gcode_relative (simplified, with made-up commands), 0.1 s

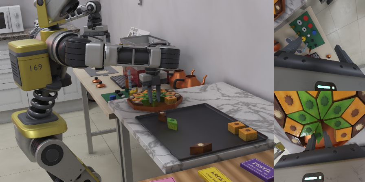R 425 -70 30, 0 0 -100, 98 -20 0, 25. L 340 301 221, 0 0 -100, -59 81 0, 110. Base. Camera -363 -1350 528, 46 84 -29, 86 -50 -7

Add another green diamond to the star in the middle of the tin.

T1 G91 G1 X0.0 Y0.0 Z0.0 A0.2 B0.1 C0.0 S38.0
